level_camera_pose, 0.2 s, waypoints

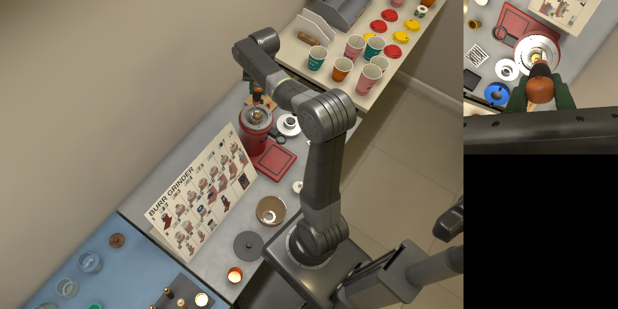R 122 1012 798, 0 100 0, -100 0 6, 31. Base. Camera 1450, 3 88 47, 100 -3 0
R530753450500600500400500506031 B500500500

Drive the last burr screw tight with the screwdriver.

R530753450500600500400500504000
